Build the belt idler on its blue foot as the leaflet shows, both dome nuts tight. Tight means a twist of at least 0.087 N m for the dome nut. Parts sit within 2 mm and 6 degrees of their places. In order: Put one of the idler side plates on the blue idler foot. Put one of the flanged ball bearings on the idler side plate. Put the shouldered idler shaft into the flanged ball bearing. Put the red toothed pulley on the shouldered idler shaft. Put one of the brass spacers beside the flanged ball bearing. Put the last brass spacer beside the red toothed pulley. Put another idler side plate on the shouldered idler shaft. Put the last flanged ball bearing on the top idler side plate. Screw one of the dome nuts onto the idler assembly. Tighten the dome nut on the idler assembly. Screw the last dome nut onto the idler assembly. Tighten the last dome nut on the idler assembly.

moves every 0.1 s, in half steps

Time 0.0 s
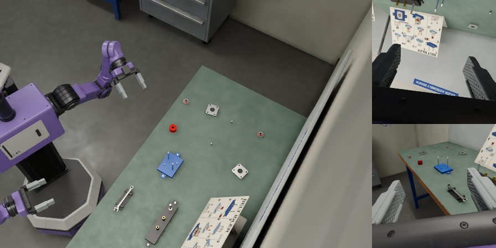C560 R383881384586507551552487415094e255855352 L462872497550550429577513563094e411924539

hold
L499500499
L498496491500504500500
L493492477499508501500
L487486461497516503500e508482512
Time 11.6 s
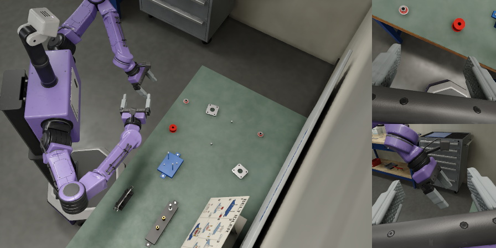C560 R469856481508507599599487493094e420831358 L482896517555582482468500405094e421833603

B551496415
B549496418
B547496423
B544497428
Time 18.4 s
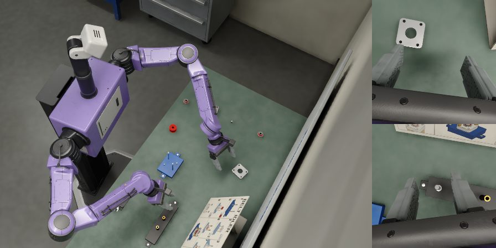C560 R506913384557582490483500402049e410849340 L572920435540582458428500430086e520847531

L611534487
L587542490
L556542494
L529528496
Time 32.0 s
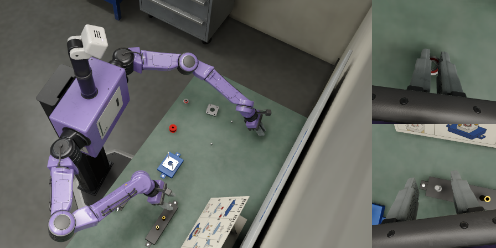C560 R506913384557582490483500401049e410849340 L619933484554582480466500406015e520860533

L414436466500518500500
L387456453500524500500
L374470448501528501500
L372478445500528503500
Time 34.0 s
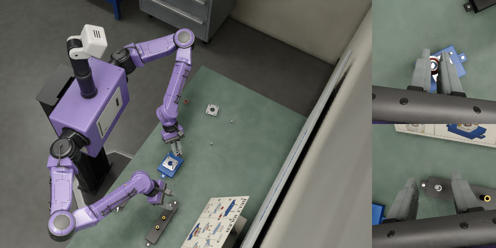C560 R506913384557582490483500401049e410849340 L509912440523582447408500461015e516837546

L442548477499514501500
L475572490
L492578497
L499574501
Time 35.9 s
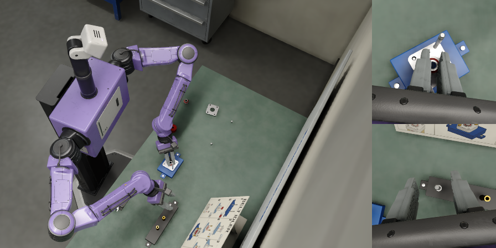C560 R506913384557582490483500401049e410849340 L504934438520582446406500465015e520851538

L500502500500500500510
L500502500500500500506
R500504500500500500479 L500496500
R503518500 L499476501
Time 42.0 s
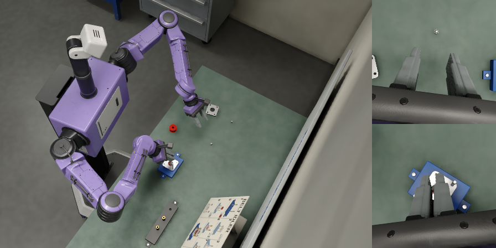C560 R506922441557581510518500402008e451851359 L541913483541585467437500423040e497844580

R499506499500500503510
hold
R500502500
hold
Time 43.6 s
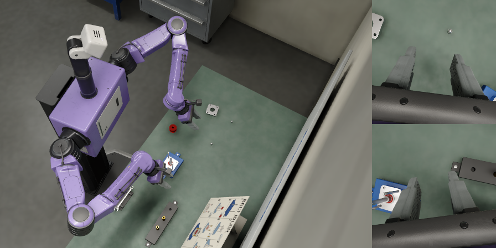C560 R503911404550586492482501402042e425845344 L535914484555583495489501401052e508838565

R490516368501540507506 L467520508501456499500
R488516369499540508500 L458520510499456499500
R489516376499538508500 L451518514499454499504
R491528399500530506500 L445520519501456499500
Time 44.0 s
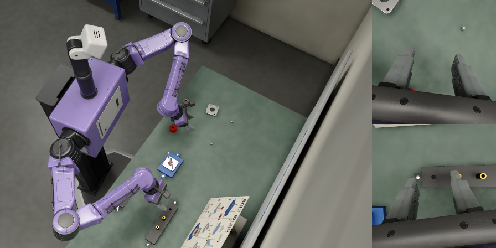C560 R501914381543588481459501409048e413847340 L528918485555583509516500401056e513838556

R493534429500520503500 L442520522501456499500
R497530463500510503500 L439520522501456499500
R500514484 L438520520501454499505
L438520520501454499500
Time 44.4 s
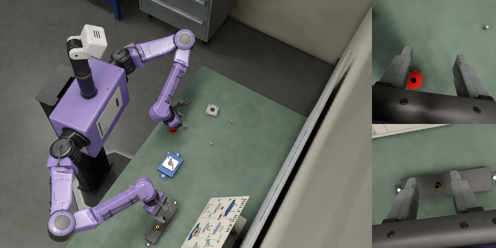C560 R500919371539589478451500413048e410849340 L517921489551582524543500410061e517839546

L441522520500456500500
L448530517500464500500
L461538513500474500500
L477532507500484500500
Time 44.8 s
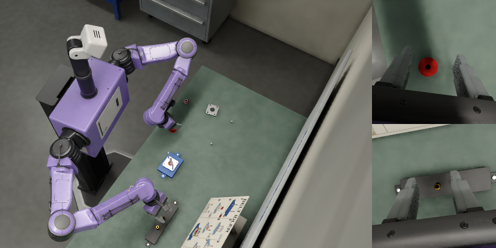C560 R500919371539589478451500413048e410849340 L508926492545582536562500422061e519845539

hold
hold
L500500500
hold
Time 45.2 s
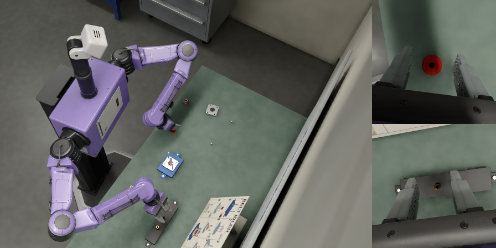C560 R500919371539589478451500413048e410849340 L507928493544582537565500424061e520846538

L500504500500500500493
L501520499
L504538499
L504548499
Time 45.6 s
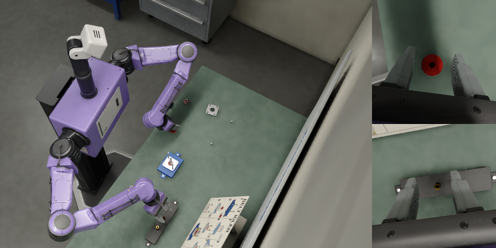C560 R500919371539589478451500413048e410849340 L507931492544582537565500424054e520848537

L503548500
L500544500
L500540500
L499526499
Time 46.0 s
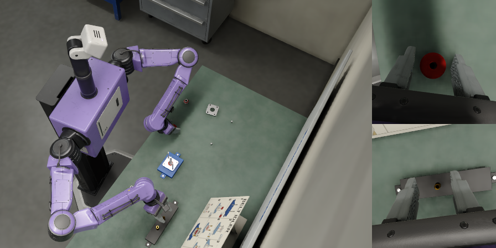C560 R500919371539589478451500413048e410849340 L507939492543582538565500424054e520854535

hold
L500502500
hold
L500500500500500500460
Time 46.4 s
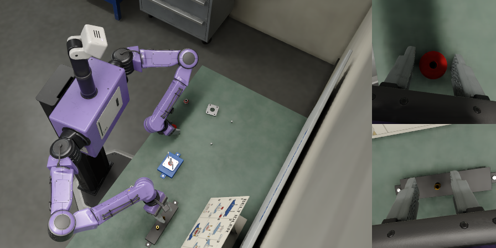C560 R500919371539589478451500413048e410849340 L507941492544582537565500424054e520855535

L500500500500500500460
L500500500500500500460
L500500500500500500490
L500500500500500500490
L500500500500500500490
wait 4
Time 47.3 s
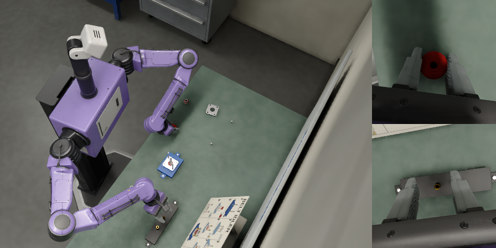C560 R500919371539589478451500413048e410849340 L507941492544582537565500424037e520855535

L501476492500508500500
L501454483500518500500
L501446467500530500500
L501454459500538500500
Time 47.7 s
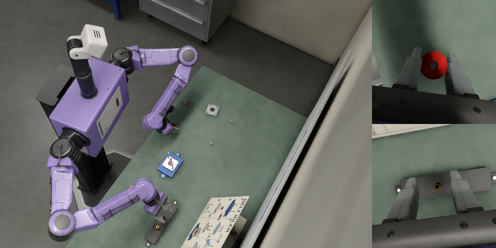C560 R500919371539589478451500413048e410849340 L507934489548582532556500417037e520850534

L502466451500542500500
L502470448500544500500
L502472448500546500500
L502470448500546500500
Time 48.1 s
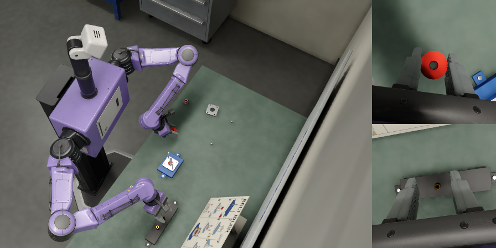C560 R500919371539589478451500413048e410849340 L508929479554582518531500405037e520845531

L500470449500546500500
L500470449499544499500
L499472450499544499500
L499472448500546500500
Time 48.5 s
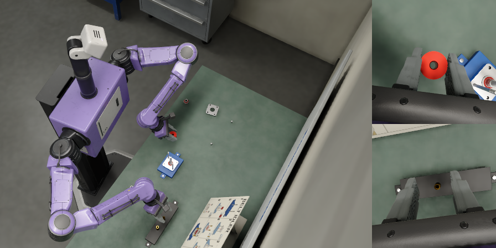C560 R500919371539589478451500413048e410849340 L508924470558582502504500400037e520840529

L497472449500546500500
L499470448500546500500
L497470449499544501500
L497470449499544501500
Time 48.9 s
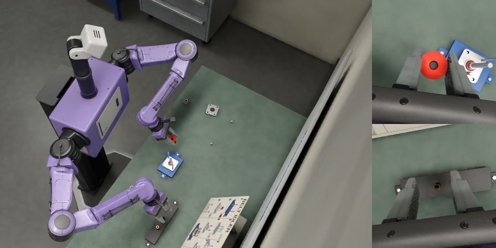C560 R500919371539589478451500413048e410849340 L507918461556582486476500403037e519837531

L497470449499546501500
L496472450499546499500
L497470449499546499500
L496472450500544500500
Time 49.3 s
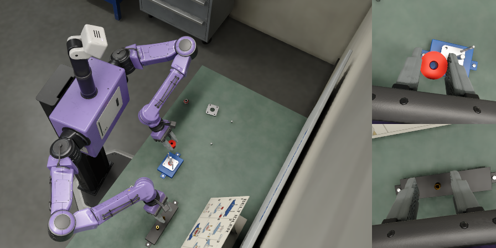C560 R500919371539589478451500413048e410849340 L507913452550582471450500414037e518835534

L495472449500544500500
L493474450499546501500
L493482450499546501500
L496494453499544501500
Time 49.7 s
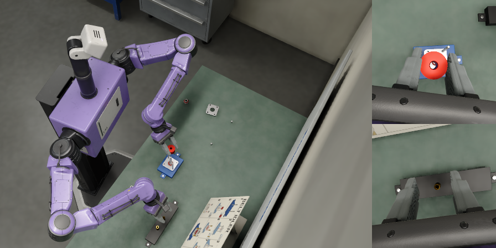C560 R500919371539589478451500413048e410849340 L506909443540582459428500431037e518835536

L497522463500534500500
L496542474500524500500
L497540487500514500500
hold
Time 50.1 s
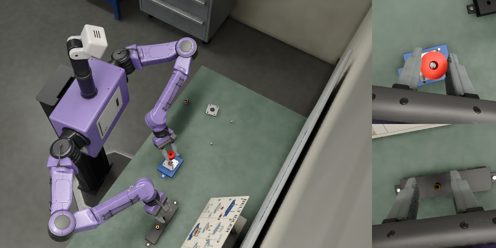C560 R500919371539589478451500413048e410849340 L505915438533582454419500442037e519838535

hold
hold
L499500501
L500502500
L500506500
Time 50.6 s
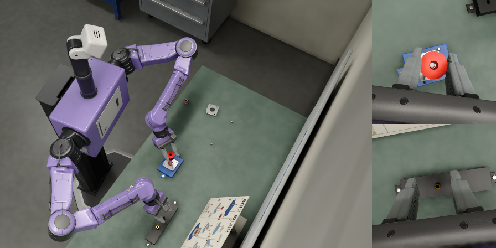C560 R500919371539589478451500413048e410849340 L505915439533582453419500442037e519839535

L500510500
L499514501
L499514501
L500510500
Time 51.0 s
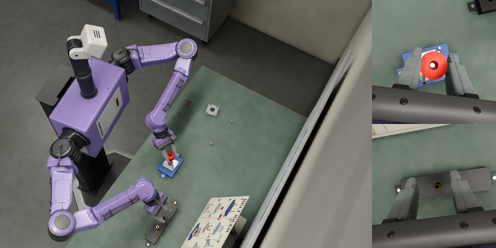C560 R500919371539589478451500413048e410849340 L505918439533582454419500442037e519840534

hold
hold
hold
L499522501
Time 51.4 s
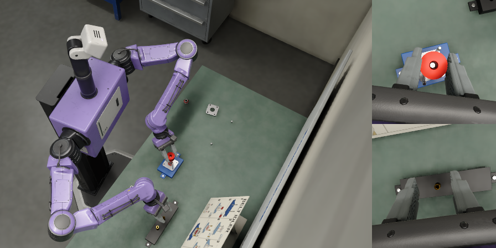C560 R500919371539589478451500413048e410849340 L505918438533582454419500442037e519840534

L499544501
L499558501
L500554500
L500542500
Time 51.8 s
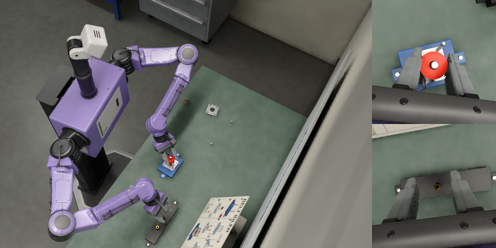C560 R500919371539589478451500413048e410849340 L505928438533582454419500442037e520845532

L500532500
L499516501
L499508501
hold
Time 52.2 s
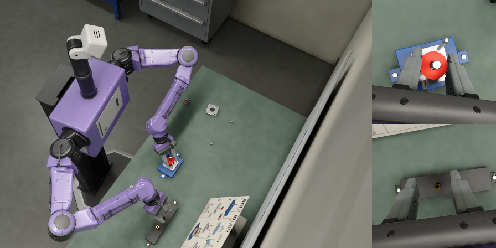C560 R500919371539589478451500413048e410849340 L505931438533582453419500442037e520848531

hold
L500502500500500500510
hold
L500500500
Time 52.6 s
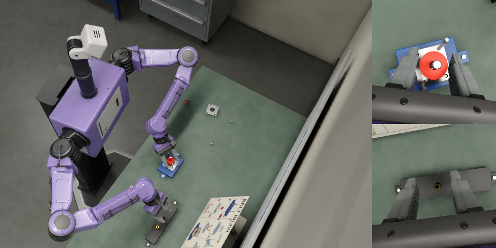C560 R500919371539589478451500413048e410849340 L505931438533582453419500442047e520848531

hold
R500516500500502500480 L500484500
R500544500 L500460500
R499566501500500500478 L500432500
R499570501 L500416500
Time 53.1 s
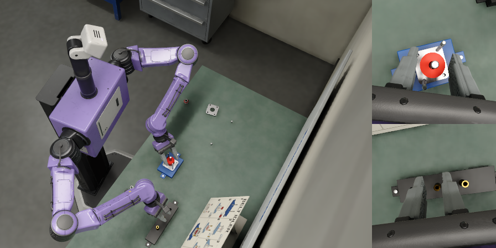C560 R500925371539589477450500413026e412850340 L505925439534582453419500442047e520844532

R499554501 L516420515500496500503
R499530501 L543438542500488500500
R500510500499500499474 L571466571500482500505
L588490590500478500500
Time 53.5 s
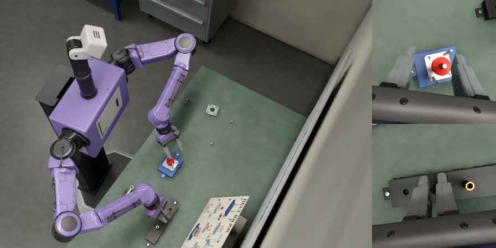C560 R500932371539589478451500413011e413853340 L511913444536582455422500438055e517838543

R500498503500500500500 L595504598500476500505
L597510601500474500500
R500500500 L594512604501474501505
R500500500 L591512609501474501500
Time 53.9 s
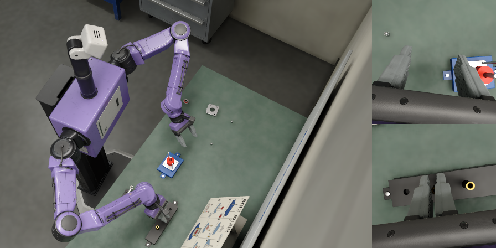C560 R500932371539589478451500413011e413853340 L528914462542582461432500427065e510840562

L585512612501474499505
L579512617501474499500
L573512619501474499505
L566512623500474500500
